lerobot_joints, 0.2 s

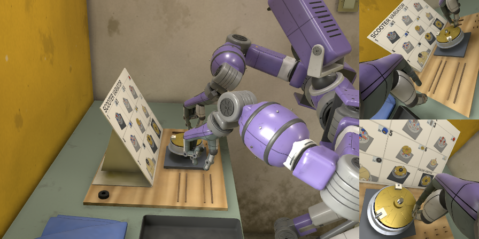R joints 142 26 -96 117 70 -102 117, 511 -52 115, 0 0 -100, 87 -48 0, 4, tips 15 35 124, 16 62 126, 6 45 62, -10 43 56. L joints 132 79 -78 125 93 -67 13, 471 239 150, 0 0 -100, -82 57 0, 11, tips 15 -28 124, 15 -65 125, 7 -43 74, -10 -40 66. Torso joints 250. Base. Camera 441 1114 657, 9 -91 -40, -99 -11 2
{"right_j1.pos": 142.0, "right_j2.pos": 25.8, "right_j3.pos": -96.0, "right_j4.pos": 116.6, "right_j5.pos": 69.7, "right_j6.pos": -102.1, "right_j7.pos": 116.5, "right_grip.pos": 4, "right_thumb_x.pos": 15.0, "right_thumb_y.pos": 35.0, "right_thumb_z.pos": 124.5, "right_index_x.pos": 16.2, "right_index_y.pos": 61.5, "right_index_z.pos": 125.9, "right_middle_x.pos": 6.0, "right_middle_y.pos": 45.4, "right_middle_z.pos": 62.3, "right_ring_x.pos": -10.1, "right_ring_y.pos": 42.6, "right_ring_z.pos": 55.8, "left_j1.pos": 132.0, "left_j2.pos": 79.4, "left_j3.pos": -77.7, "left_j4.pos": 124.8, "left_j5.pos": 92.7, "left_j6.pos": -67.3, "left_j7.pos": 12.7, "left_grip.pos": 11, "left_thumb_x.pos": 15.2, "left_thumb_y.pos": -28.4, "left_thumb_z.pos": 124.3, "left_index_x.pos": 15.2, "left_index_y.pos": -64.8, "left_index_z.pos": 125.3, "left_middle_x.pos": 6.7, "left_middle_y.pos": -43.3, "left_middle_z.pos": 73.7, "left_ring_x.pos": -10.2, "left_ring_y.pos": -40.0, "left_ring_z.pos": 66.2, "t1.pos": 250.3, "forward.pos": 0.0, "left.pos": 0.0, "turn_left.pos": 0.0}

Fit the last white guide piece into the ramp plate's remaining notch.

{"right_j1.pos": 142.7, "right_j2.pos": 25.6, "right_j3.pos": -98.1, "right_j4.pos": 116.7, "right_j5.pos": 69.9, "right_j6.pos": -100.6, "right_j7.pos": 117.7, "right_grip.pos": 0, "right_thumb_x.pos": 16.9, "right_thumb_y.pos": 48.2, "right_thumb_z.pos": 120.5, "right_index_x.pos": 18.0, "right_index_y.pos": 47.7, "right_index_z.pos": 121.6, "right_middle_x.pos": 6.0, "right_middle_y.pos": 45.4, "right_middle_z.pos": 62.2, "right_ring_x.pos": -10.0, "right_ring_y.pos": 42.2, "right_ring_z.pos": 56.0, "left_j1.pos": 131.7, "left_j2.pos": 79.4, "left_j3.pos": -77.9, "left_j4.pos": 124.9, "left_j5.pos": 92.5, "left_j6.pos": -66.9, "left_j7.pos": 12.7, "left_grip.pos": 11, "left_thumb_x.pos": 15.1, "left_thumb_y.pos": -28.3, "left_thumb_z.pos": 124.3, "left_index_x.pos": 15.0, "left_index_y.pos": -64.7, "left_index_z.pos": 125.3, "left_middle_x.pos": 6.7, "left_middle_y.pos": -43.5, "left_middle_z.pos": 73.8, "left_ring_x.pos": -10.2, "left_ring_y.pos": -40.0, "left_ring_z.pos": 66.3, "t1.pos": 252.4, "forward.pos": 0.0, "left.pos": 0.0, "turn_left.pos": 0.0}
